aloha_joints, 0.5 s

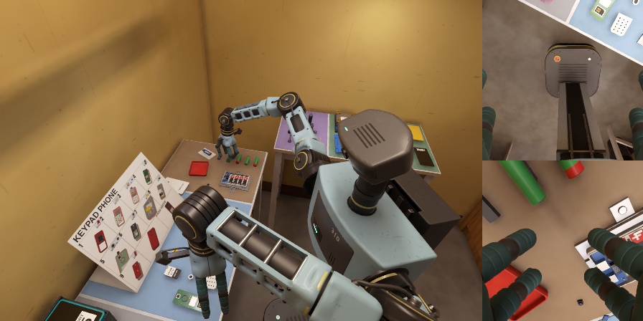R joints 31 108 -62 77 -63 64 26, 292 -666 80, 6 4 -100, -52 85 0, 38, tips 19 -27 130, 19 27 130, -19 26 130, -19 -26 130. L joints 148 19 -123 83 -36 92 -42, 440 85 393, 0 0 -100, 0 -100 0, 112, tips 19 66 131, 19 -66 131, -19 -66 131, -19 66 131. Torso joints 734. Base. Camera 432 364 965, -15 -73 -66, -98 20 0
[2.589, 0.327, -2.154, 1.444, -0.630, 1.609, -0.729, 1.00, 0.019, 0.066, 0.131, 0.019, -0.066, 0.131, -0.019, -0.066, 0.131, -0.019, 0.066, 0.131, 0.544, 1.879, -1.090, 1.349, -1.095, 1.113, 0.450, 0.34, 0.019, -0.027, 0.130, 0.019, 0.027, 0.130, -0.019, 0.026, 0.130, -0.019, -0.026, 0.130, 0.734, 0.000, 0.000, 0.000]

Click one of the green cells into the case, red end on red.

[2.590, 0.328, -2.154, 1.445, -0.630, 1.610, -0.729, 1.00, 0.019, 0.066, 0.131, 0.019, -0.066, 0.131, -0.019, -0.066, 0.131, -0.019, 0.066, 0.131, 0.548, 1.711, -1.092, 0.984, -1.143, 1.202, -0.367, 0.37, 0.019, -0.029, 0.132, 0.019, 0.029, 0.131, -0.019, 0.029, 0.132, -0.019, -0.029, 0.132, 0.734, 0.000, 0.000, 0.000]
